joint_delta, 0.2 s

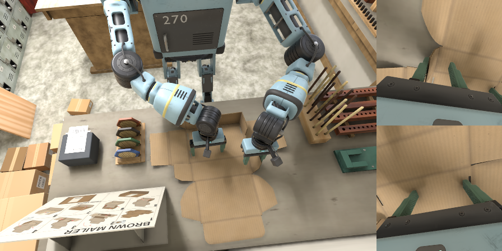R joints 86 -1 -99 59 -106 71 -119, 527 34 16, 14 1 -99, 6 -100 0, 106. L joints 79 28 -76 70 65 -77 44, 594 196 51, 19 -4 -98, 5 -100 5, 46. Torso joints 503. Base. Camera 838 -39 840, -47 0 -89, 8 100 -4

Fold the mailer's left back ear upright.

R491495494488496492491501 L501496516503515504496494 T499 B500500500
